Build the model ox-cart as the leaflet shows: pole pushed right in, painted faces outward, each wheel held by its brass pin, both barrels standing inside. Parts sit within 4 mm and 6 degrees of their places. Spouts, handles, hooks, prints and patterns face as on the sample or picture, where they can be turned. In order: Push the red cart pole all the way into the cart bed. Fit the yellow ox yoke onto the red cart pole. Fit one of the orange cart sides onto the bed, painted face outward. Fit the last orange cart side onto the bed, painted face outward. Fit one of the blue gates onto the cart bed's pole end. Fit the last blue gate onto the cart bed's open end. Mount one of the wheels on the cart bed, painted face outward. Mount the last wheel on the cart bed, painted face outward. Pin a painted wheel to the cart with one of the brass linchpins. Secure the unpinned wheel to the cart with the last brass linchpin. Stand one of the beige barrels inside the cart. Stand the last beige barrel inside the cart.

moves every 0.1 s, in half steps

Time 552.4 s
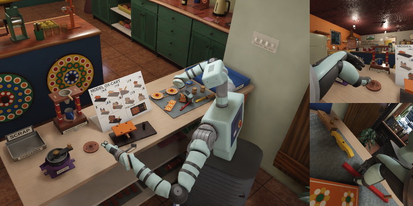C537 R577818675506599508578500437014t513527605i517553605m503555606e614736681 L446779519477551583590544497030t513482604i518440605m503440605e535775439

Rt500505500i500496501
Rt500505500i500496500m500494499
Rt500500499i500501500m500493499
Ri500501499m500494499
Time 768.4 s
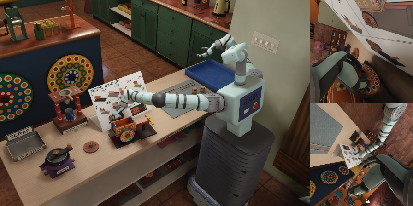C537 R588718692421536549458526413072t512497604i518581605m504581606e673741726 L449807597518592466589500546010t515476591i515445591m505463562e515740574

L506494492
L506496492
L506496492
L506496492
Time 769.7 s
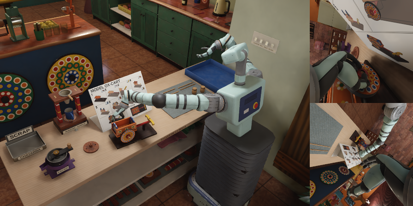C537 R588718692421536549458526413072t512497604i518581605m504581606e673741726 L450807595518592466589500546010t514477590i515445591m505463563e515740572

L501502498
L503502497
L505500497
L507498495
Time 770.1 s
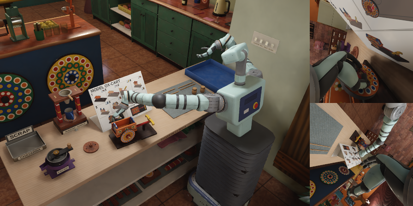C537 R588718692421536549458526413072t512497604i518581605m504581606e673741726 L450808594518592466589500546010t514477590i515445591m505463562e515740572

hold
hold
hold
hold
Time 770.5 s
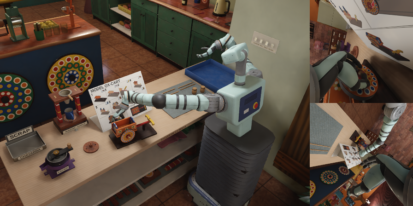C537 R588718692421536549458526413072t512497604i518581605m504581606e673741726 L450809594518592466589500546010t514477590i515445591m505463563e515740571

L505494497499494502500
L506492492499490502500
L506492492500490500500
L506492492
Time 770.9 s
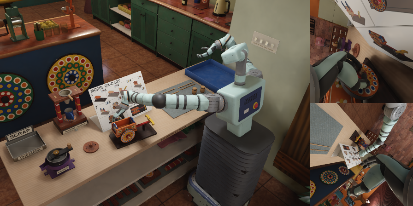C537 R588718692421536549458526413072t512497604i518581605m504581606e673741726 L451808593520592467586500551010t514477590i515445591m505463563e515740572

L508494491500498500500
L508496491
L506496492
L508496494
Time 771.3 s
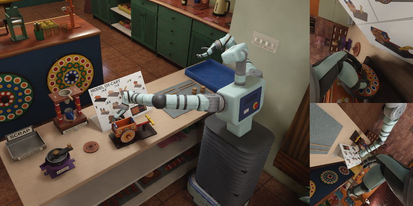C537 R588718692421536549458526413072t512497604i518581605m504581606e673741726 L452808591520592467586500552010t514477590i515445591m505463563e515739570

L507496495
hold
hold
L499486507
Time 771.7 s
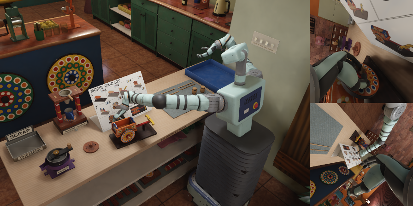C537 R588718692421536549458526413072t512497604i518581605m504581606e673741726 L452808591520592467586500552010t514477590i515445591m505463563e515739569

L495476512
L495464512
L497456513
L498454512
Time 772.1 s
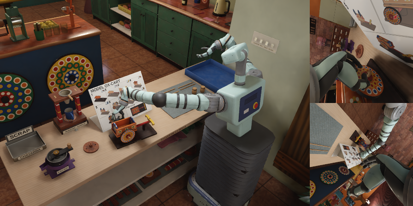C537 R588718692421536549458526413072t512497604i518581605m504581606e673741726 L450801593520592467586500552010t514477590i515445591m505463563e515737571

L498460509
L499472504
L502484504
L502490501
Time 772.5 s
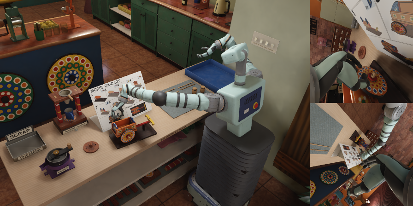C537 R588718692421536549458526413072t512497604i518581605m504581606e673741726 L450796595520592467586500552010t514477590i515445591m505463563e516736572

L503494500
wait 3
Lt501502504i499496505
Lt501511511i498486512
Lt501523514i498474513
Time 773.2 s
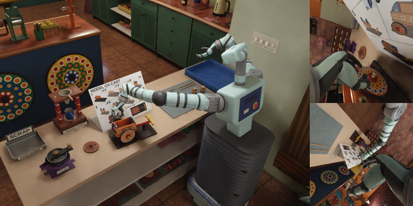C537 R588718692421536549458526413072t512497604i518581605m504581606e673741726 L450795595520592467586500552016t515480595i513440598m505463563e516735572

Lt499527509i499474507
Lt499523502i501481500
Lt498513499
hold
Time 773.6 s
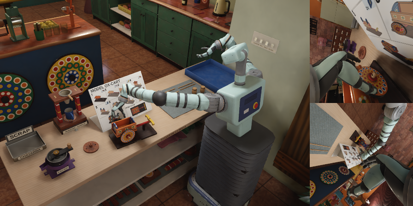C537 R588718692421536549458526413072t512497604i518581605m504581606e673741726 L450795595520592467586500552058t514508604i513412604m505463563e516735572

hold
hold
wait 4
L510482506502504501500t500498501i500507502e499508492
L523468517500510500500t500493501i500513501
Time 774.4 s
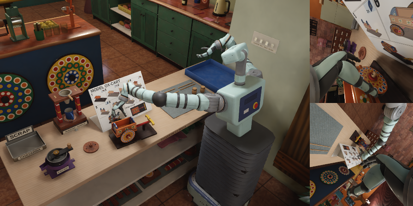C537 R588718692421536549458526413072t512497604i518581605m504581606e673741726 L451793596519592467587500550058t513510604i513415605m505463563e516736571

L548468530500516500500t500489501i500516501
L575470548500524500500t500488501i500512500
L588478554499526502500i500511500
L591486554498526499500t500494499i499512500
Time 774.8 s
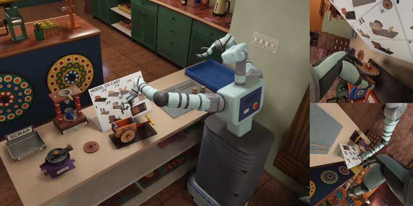C537 R588718692421536549458526413072t512497604i518581605m504581606e673741726 L466788606511592463594502533036t513496606i513432605m505463563e517731565

L591490554498526499500t499497498i499512500
L592494555498526499500t500493499i500507500
L594496554500526497500t500490500i500505500
L595498552500526497500t500489500i500503500
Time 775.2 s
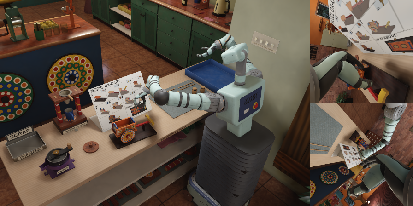C537 R588718692421536549458526413072t512497604i518581605m504581606e673741726 L486788618504592461599502513023t513488605i513441605m505463563e517729565

L596498553498526499500t500489500
L594500554498526499500t500499499i500504499m500500499
L594500554500526497500t500493499i501510498m500500498
L595502552498526499500t500497500i500501500m500500499
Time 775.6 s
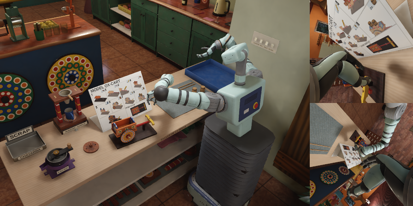C537 R588718692421536549458526413072t512497604i518581605m504581606e673741726 L503788628496592460600502495015t513482604i513446605m505463562e517727573

L595502552498528499500t500494499i500503499
L595502552498528499500t501487497i501509497m500500498
L593502551500526500500t500499501i500496501m500500501
L593502551501526498500
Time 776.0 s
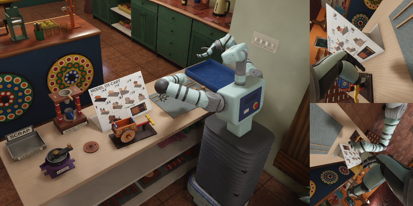C537 R588718692421536549458526413072t512497604i518581605m504581606e673741726 L524789640487591461596502474002t513472603i514452603m505463561e518725588

L593502551500526497500t499506502
L593504551498526499500
L592504549498526499500
L592504549500526500500
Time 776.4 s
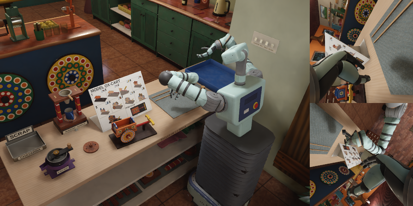C537 R588718692421536549458526413072t512497604i518581605m504581606e673741726 L546791653479591464588501452012t513478605i513443606m505463562e525723608

L592504549501526498500
L592504549500526497500
L590504548498524499500
L590506548500524500500
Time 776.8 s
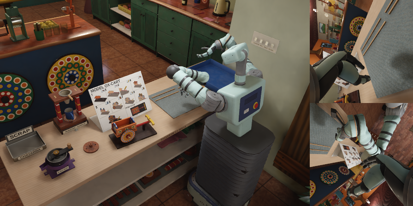C537 R588718692421536549458526413072t512497604i518581605m504581606e673741726 L566792665472590468577501436012t513478605i513443606m505463562e537722626

L590506548501524498500e553526561
L590508548501524498500
L589508547501524498500
L589508547501524498500e560536546
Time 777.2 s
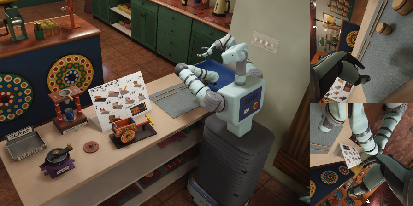C537 R589718692421536549458525413072t512497604i518581605m504581606e673741726 L586795676467590473564501423012t513478605i513443606m505463562e551726639

L589510550500524500500e559546542
L588512548500522500500e563546538
L588514548501522498500e562550532
L586516547501522498500e562556526
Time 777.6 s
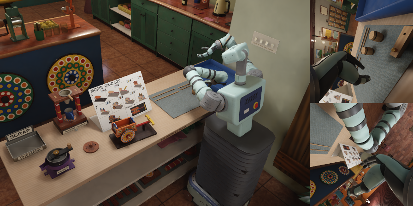C537 R589718692421536549458525413072t512497604i518581605m504581606e673741726 L604797686463590478552500414012t513478605i513443606m505463562e567735648

L582520546501522498500e561566521
L577524545501520498500e558574512
L558528534501516498500e546568505
L534530521503512500500
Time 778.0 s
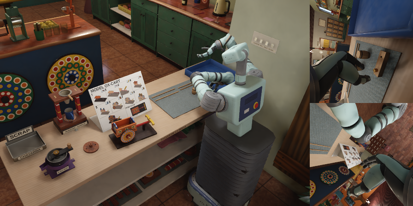C537 R589718692421536549458525413072t512497604i518581605m504581606e673741726 L622804697460590483538499408012t513478605i513443606m505463562e580748652

L513522509503508500500
L500514500e498510499
L497504497501502498500e497500500
L498498499e497500500
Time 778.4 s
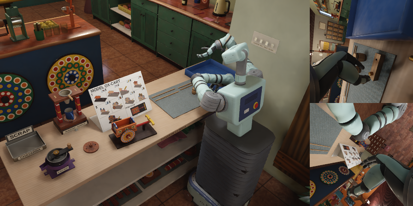C537 R588718692421536549458525413072t512497604i518581605m504581606e673741726 L623807698460590485535500406012t513478605i513443606m505463562e582752652

hold
hold
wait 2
L498498496
L495498496
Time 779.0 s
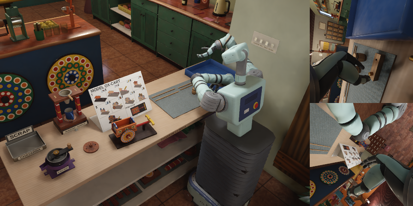C537 R589718692421536549458525413072t512497604i518581605m504581606e673741726 L622808698460590485535500406012t513478605i513443606m505463562e582751652

hold
L498496496
hold
hold
L495506496
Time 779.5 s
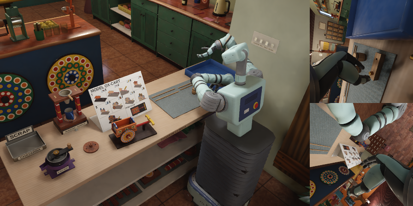C537 R589718692421536549458525413072t512497604i518581605m504581606e673741726 L622808697460590485535500406012t513478605i513443606m505463562e581751652

L491516495501500498500e493502499
L491520495e496498499
L493520496e498502499
L495514496
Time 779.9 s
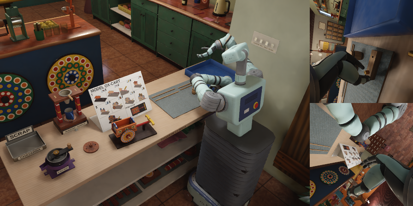C537 R589718692421536549458525413072t512497604i518581605m504581606e673741726 L620813697460591485535500406012t513478605i513443606m505463562e580751651

L497508495
hold
hold
Lt500495500i500504500
Lt500493500i500506500
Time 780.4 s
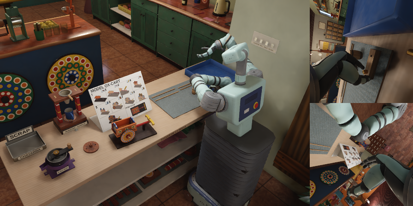C537 R589718692421536549458525413072t512497604i518581605m504581606e673741726 L620814697461591485535500406012t513478605i513443606m505463562e580752651

Lt500493500i500506500
Lt500494500i500506500
Lt500494500i500506500
Lt500497499
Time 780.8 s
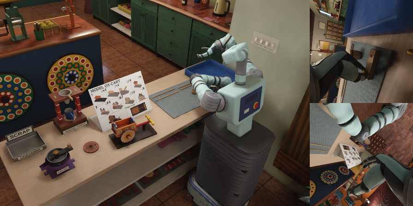C537 R589718692421536549458525413072t512497604i518581605m504581606e673741726 L620814697461591485535500406002t512471605i513450606m505463562e580752651

Lt501495498i501506498m500500499
Lt501494497i501507497m500500497
L500496497
L500484497m500500497
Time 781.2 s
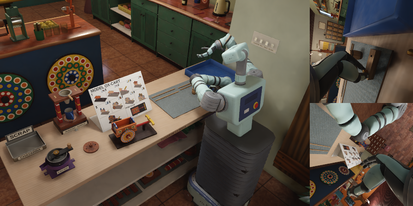C537 R589718692421536549458525413072t512497604i518581605m504581606e673741726 L620814697461591485535500406001t513470604i513451606m505463561e580752651

L500470497m500500497
L500464497
L501464496
L500472497t500494499m500500498
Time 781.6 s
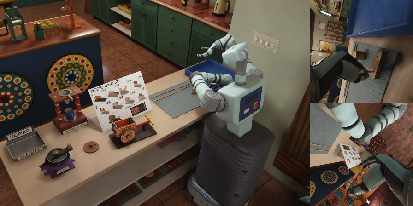C537 R589718692421536549458525413072t512497604i518581605m504581606e673741726 L620807697461591485535500406001t513470604i513451606m506463558e579747652

L500482497
hold
L500496497
hold
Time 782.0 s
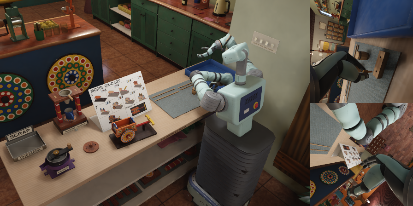C537 R589718692421536549458525413072t512497604i518581605m504581606e673741726 L620805697461591485535500406001t512470605i513451606m506463556e579746652

hold
L491482492500494500500e497476500
L479466485500488500500e493448499
L455460470500482500500e470440492
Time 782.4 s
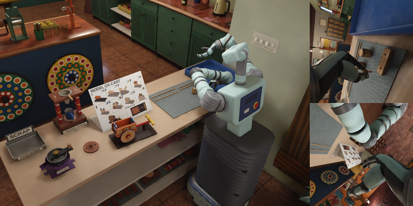C537 R589718692421536549458525413072t512497604i518581605m504581606e673741726 L617801695462591483541500409001t512470605i513451606m506463556e579740652

L430460456500476500500
L414464447500472500500
L411470445500472500500
L410476442499470502500e436456467
